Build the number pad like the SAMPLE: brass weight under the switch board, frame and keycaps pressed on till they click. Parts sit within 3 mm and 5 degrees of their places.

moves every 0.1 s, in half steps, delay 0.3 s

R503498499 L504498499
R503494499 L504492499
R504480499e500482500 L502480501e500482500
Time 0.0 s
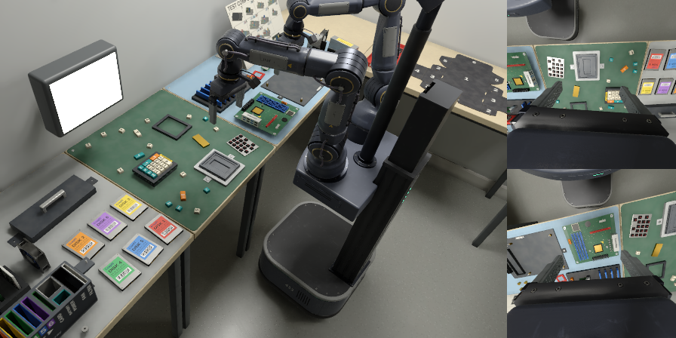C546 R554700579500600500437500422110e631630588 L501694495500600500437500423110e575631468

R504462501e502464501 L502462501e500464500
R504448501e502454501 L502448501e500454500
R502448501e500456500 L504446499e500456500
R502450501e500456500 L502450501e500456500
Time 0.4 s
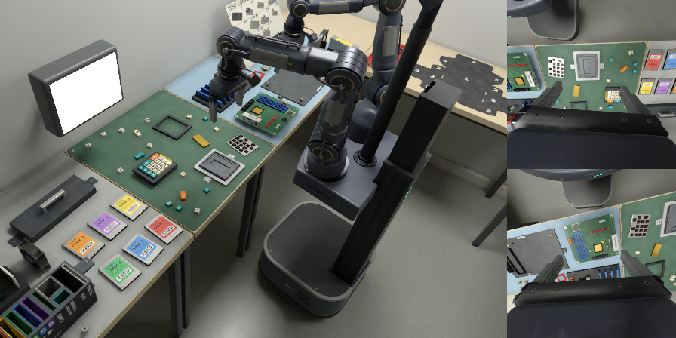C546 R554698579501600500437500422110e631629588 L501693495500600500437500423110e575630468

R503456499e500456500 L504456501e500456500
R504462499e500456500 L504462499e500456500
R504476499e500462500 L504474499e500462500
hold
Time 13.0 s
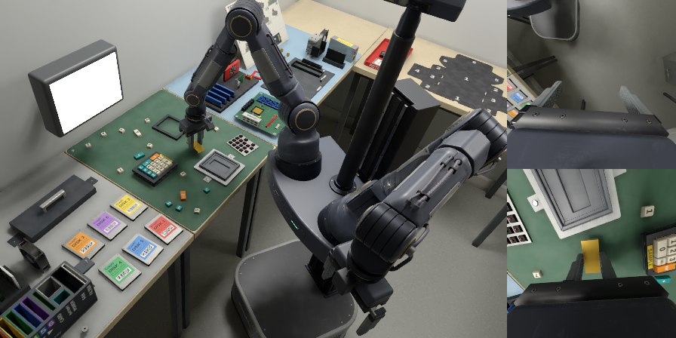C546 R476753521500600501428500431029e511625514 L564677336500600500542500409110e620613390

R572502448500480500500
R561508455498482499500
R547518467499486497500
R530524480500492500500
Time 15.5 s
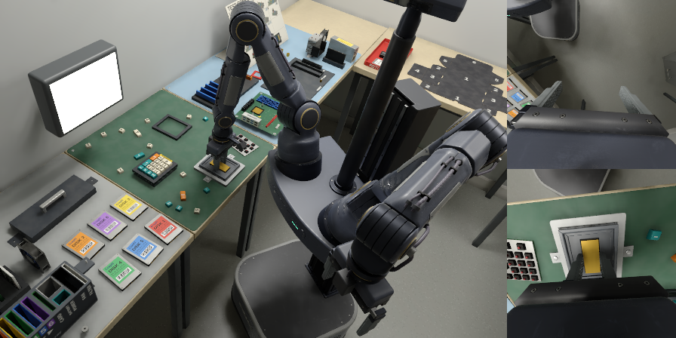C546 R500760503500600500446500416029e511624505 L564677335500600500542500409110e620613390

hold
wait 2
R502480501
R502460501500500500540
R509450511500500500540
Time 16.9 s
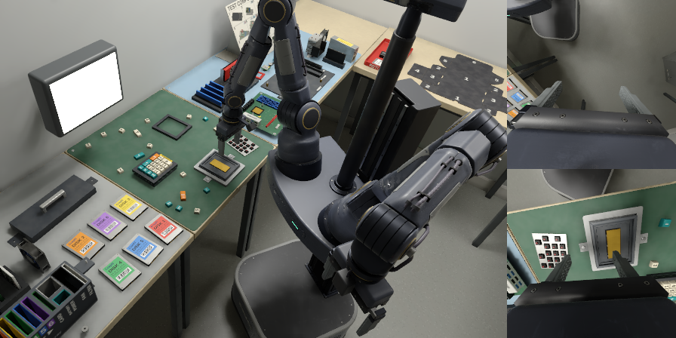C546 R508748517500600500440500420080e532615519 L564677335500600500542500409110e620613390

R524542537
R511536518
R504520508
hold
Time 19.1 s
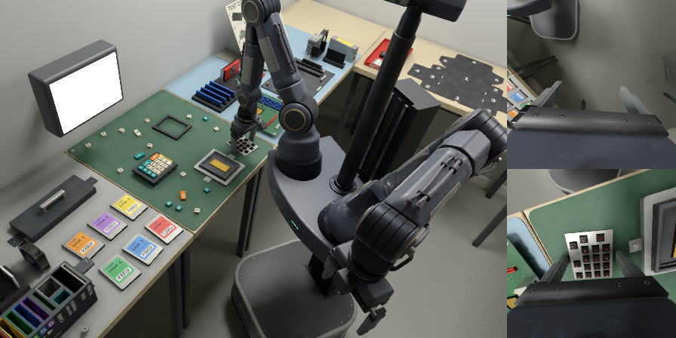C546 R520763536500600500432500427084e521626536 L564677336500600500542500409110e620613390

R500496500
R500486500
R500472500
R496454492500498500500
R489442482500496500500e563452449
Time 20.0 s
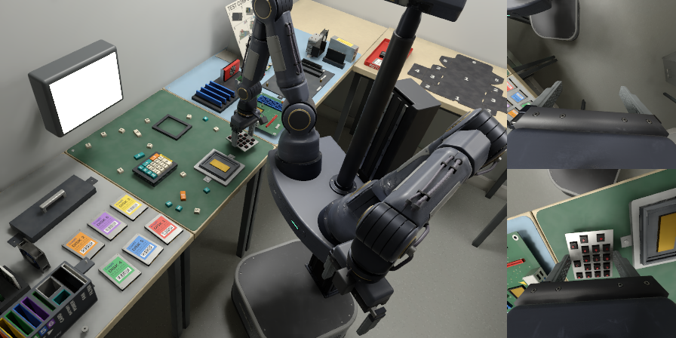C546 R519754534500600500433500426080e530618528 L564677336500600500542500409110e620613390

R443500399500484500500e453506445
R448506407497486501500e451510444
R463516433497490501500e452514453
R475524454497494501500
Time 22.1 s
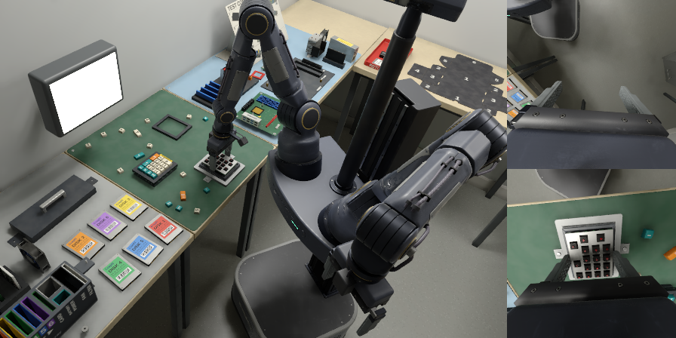C546 R500756502500600500447500415080e517620507 L564677335500600500542500409110e620613390

hold
R502498501500500500500
hold
hold
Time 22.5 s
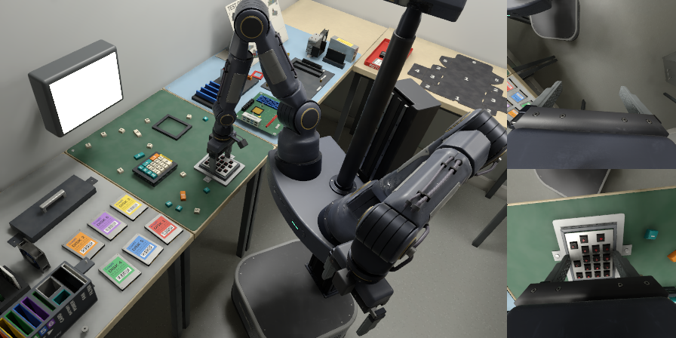C546 R500758503500600500446500416080e514622506 L564677335500600500542500409110e620613390

hold
hold
hold
R501500503
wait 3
R501488503
R499476504500500500520
R492464510
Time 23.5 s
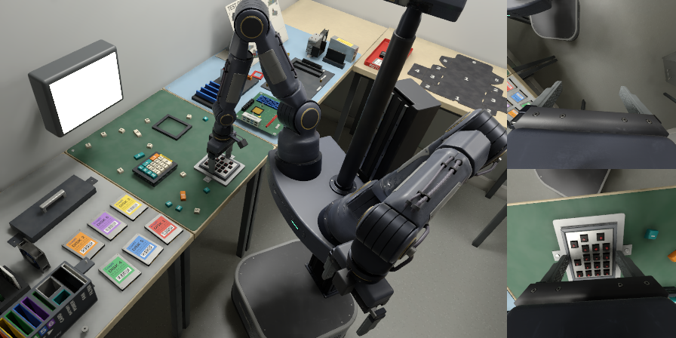C546 R500758503500600500446500416090e514622506 L564677335500600500542500409110e620613390

R480460521
R458466543
R439478564500498500500
R421490581
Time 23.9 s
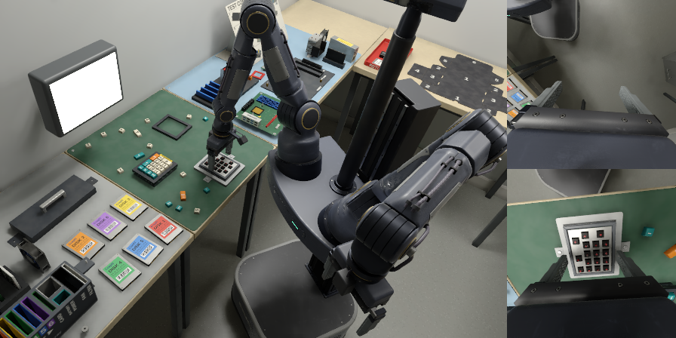C546 R499753504500600500446500416100e519619509 L564677335500600500542500409110e620613390

R409496590500498500500
R406498595500498500500
R405498597500498500500
R407500596500496500500
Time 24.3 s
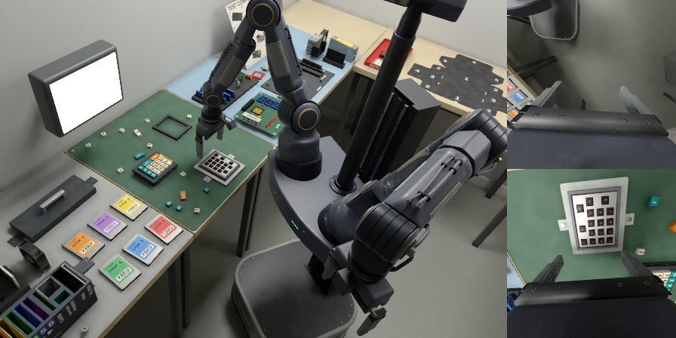C546 R489748513500600500447500415110e521619518 L564677335500600500542500409110e620613390

R406500595
R415504586
R428512571501498503500
R450528551
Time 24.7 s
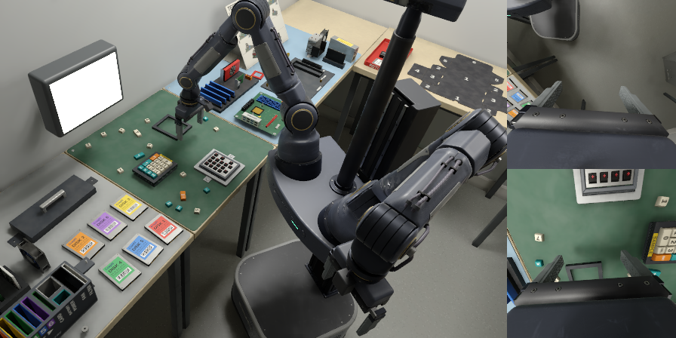C546 R470748533501600500448500414110e512627524 L564677335500600500542500409110e620613390

R469540532
R487532515
R496516505
hold
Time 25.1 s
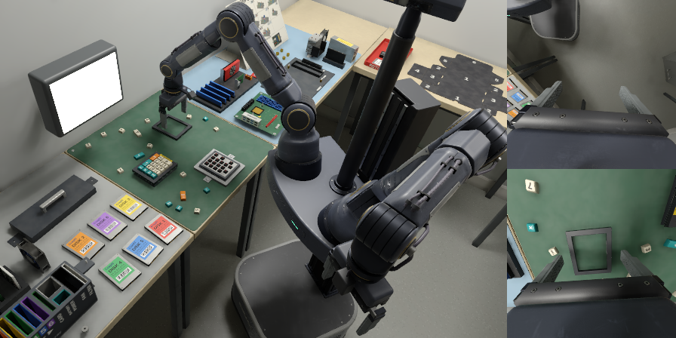C546 R452751551501600500450500413110e502637530 L564677336500600500542500409110e620613390

hold
hold
hold
hold
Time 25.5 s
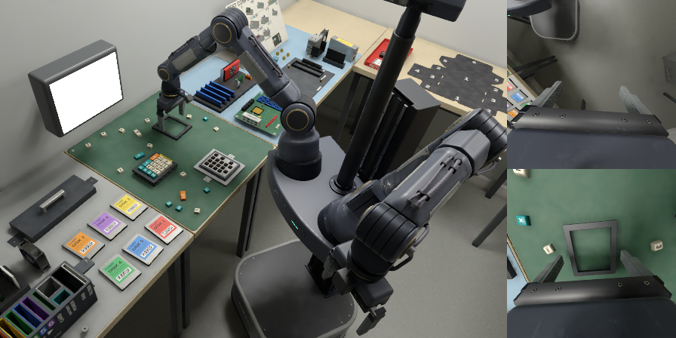C546 R450756553500600500450500413110e499641531 L564677336500600500542500409110e620613390

R503498499
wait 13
R501512498
R499524497
R501528498
R502524501
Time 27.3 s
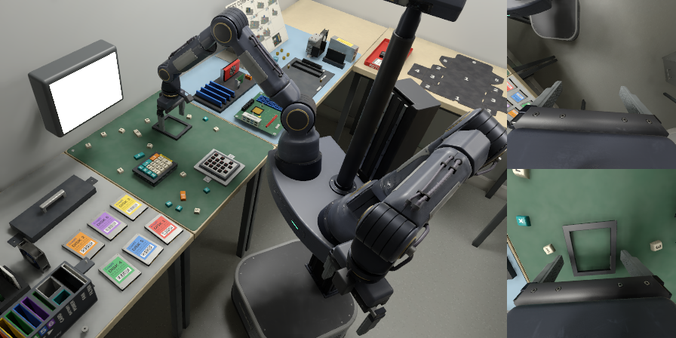C546 R450756553500600500450500413110e499641531 L564677336500600500542500409110e620613390

R502516501
R502510501500498500460
R500502500500498500460
R502500501500500500460
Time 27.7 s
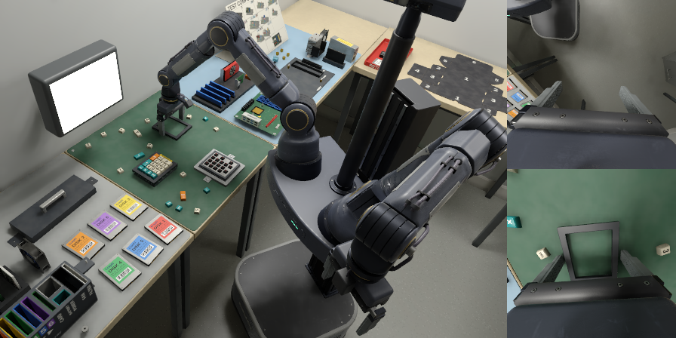C546 R450762553500600500450500413110e497644531 L564677336500600500542500409110e620613390

hold
R503498499500500500460
R503498499500500500490
R502496501500500500490
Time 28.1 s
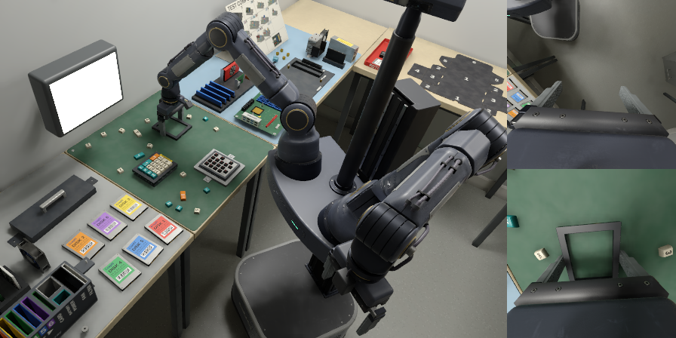C546 R450763553500600500450500413100e496645531 L564677336500600500542500409110e620613390

R502486501500500500490
R503470499
R511448491
R524434478
R546440456500502500500
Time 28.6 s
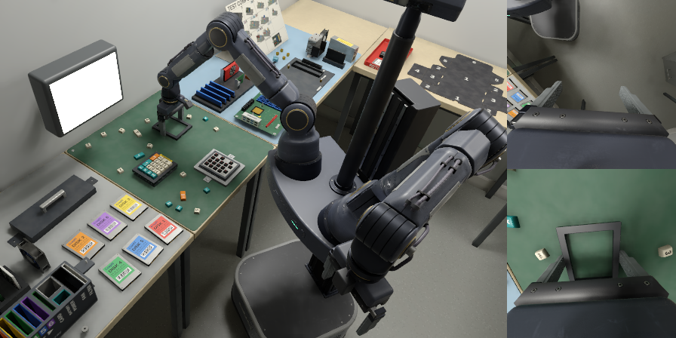C546 R450762553500600500450500413100e496644531 L564677336500600500542500409110e620613390

R565456437
R583478420500502500500
R594492411498502499500
R599498404498502499500
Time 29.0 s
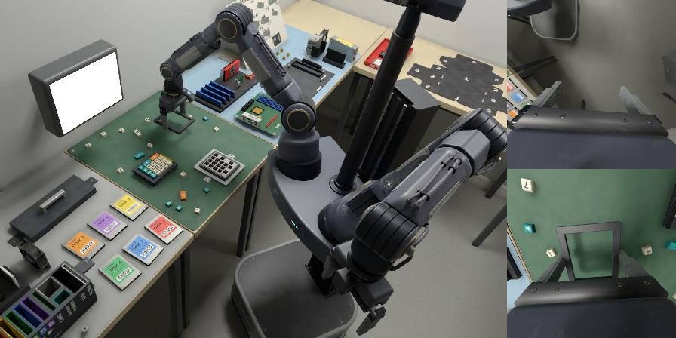C546 R454751548500600500450500413100e504634528 L564677336500600500542500409110e620613390

R598498406
R598500406500504500500
R598500408
R586502417
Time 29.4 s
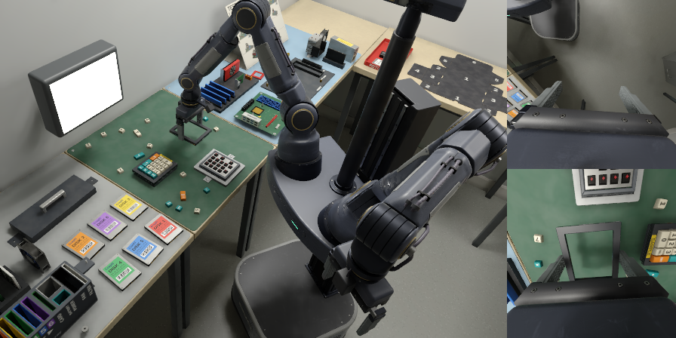C546 R472748530500600500449500414100e515624522 L564677336500600500542500409110e620613390

R577506426499502497500
R554514450
R535520469
R517518487
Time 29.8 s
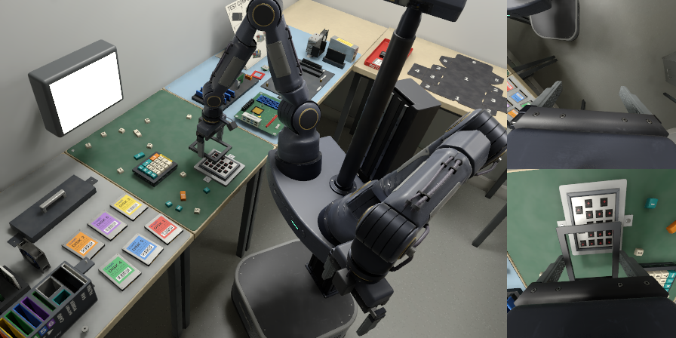C546 R492748510499600500447500415100e523618515 L564677335500600500542500409110e620613390

R506510496
R502504501
hold
hold
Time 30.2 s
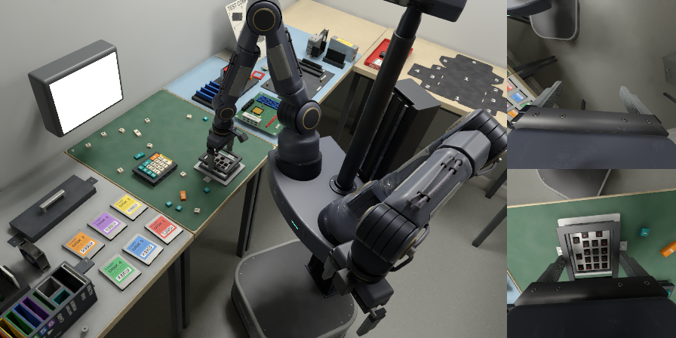C546 R500752502500600500446500416100e521618509 L564677335500600500542500409110e620613390

hold
hold
R499500502
hold
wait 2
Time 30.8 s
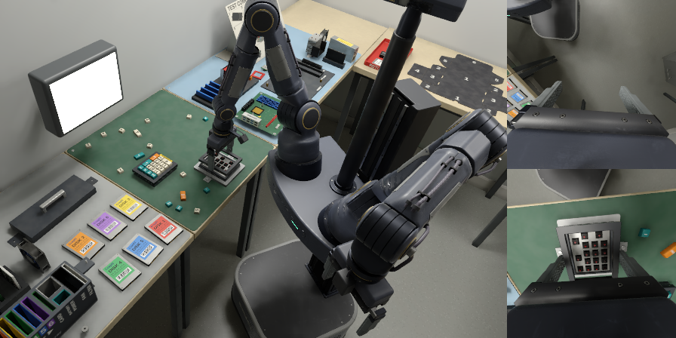C546 R500753502500600500446500416100e520619509 L564677335500600500542500409110e620613390

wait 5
R501508503
R503518503
R501522503
R501518503
R502512501
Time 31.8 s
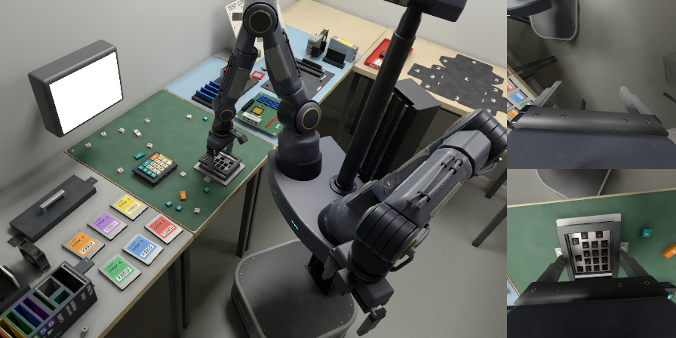C546 R500754503500600500447500416100e519619509 L564677335500600500542500409110e620613390

R502508501499500502500
R502508501
R502512501500500500500
R502516501
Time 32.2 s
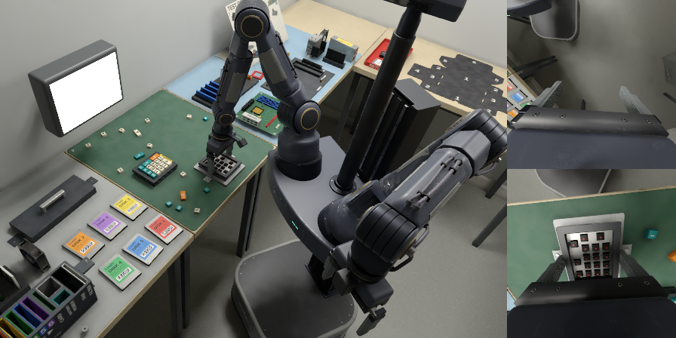C546 R500757503501600500446500416100e514622507 L564677335500600500542500409110e620613390

R502522501
R502524501
hold
hold
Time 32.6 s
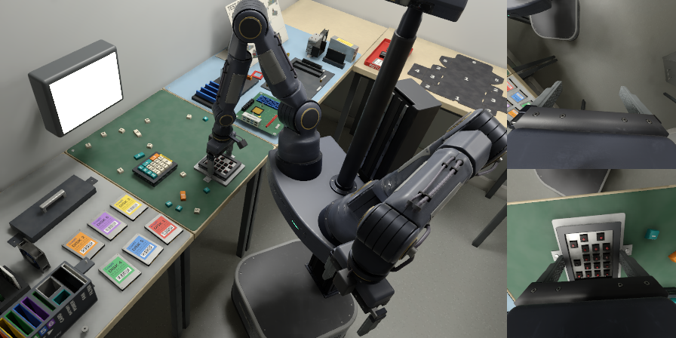C546 R499759503500600500446500416100e512623506 L564677335500600500542500409110e620613390

hold
R504510501
R504500501500500500510
R504498501
hold
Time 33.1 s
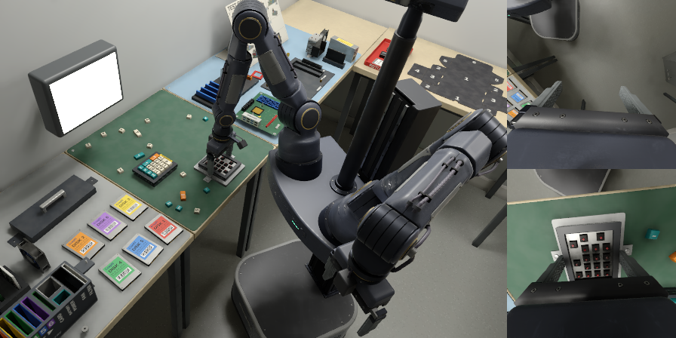C546 R499759503500600500446500416100e512623506 L564677335500600500542500409110e620613390

hold
hold
hold
R500496500
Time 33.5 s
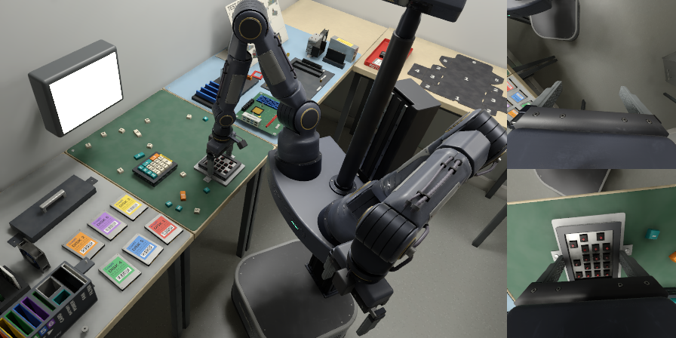C546 R499759503500600500446500416101e513623506 L564677335500600500542500409110e620613390

R500482500
R499464502500500500460
R491458508500496500460
R477462513500488500460
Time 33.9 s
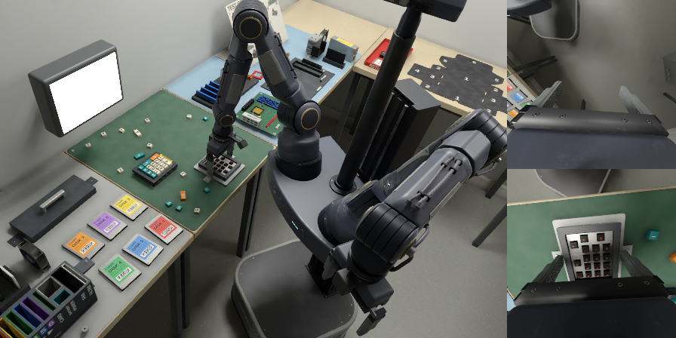C546 R500758503500600500446500416110e513622506 L564677335500600500542500409110e620613390

R450472524500478500500
R428482533500468500500
R407490541500458500460
R396496546500454500467
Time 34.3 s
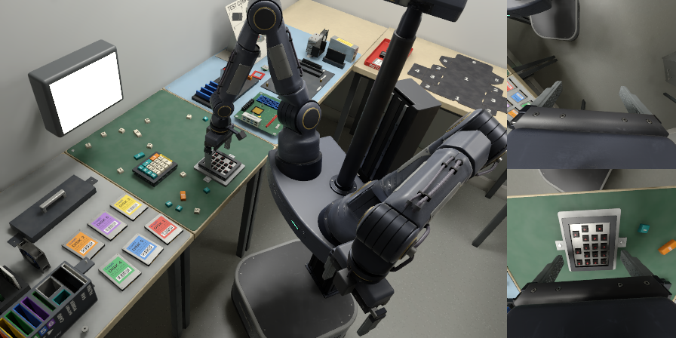C546 R496750504500600500451500413103e522618510 L564677335500600500542500409110e620613390

R391500550500452500500
R393500549500450500500
R389498550499450502500
R391498549499450502500
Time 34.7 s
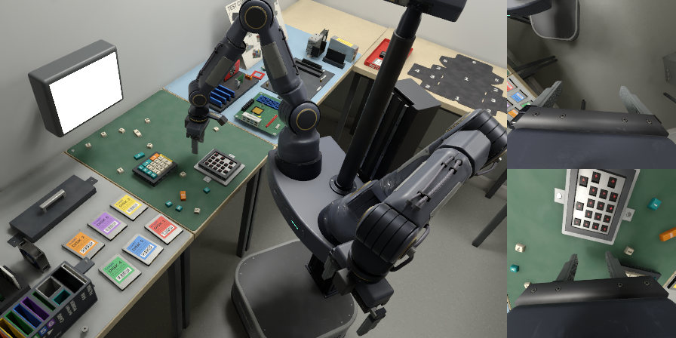C546 R476748513500600500479500402048e517621517 L564677335500600500542500409110e620613390

R393500549501450503500
R393500549501450503500
R390498548500450500500
R392498547500452500500
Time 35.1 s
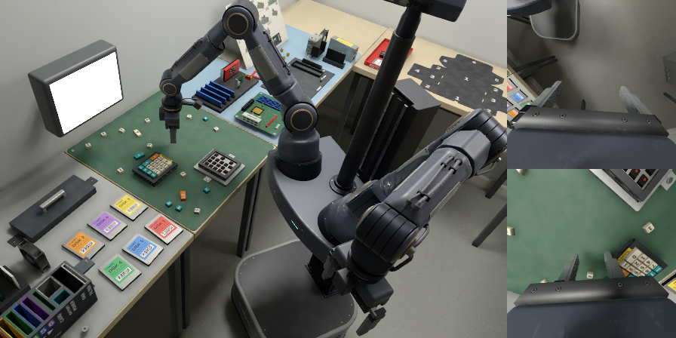C546 R453748524500600500516500401048e507630522 L564677336500600500542500409110e620613390

R400504543501456503500
R416512538501462503500
R441528527501472503500
R463538517499482502500
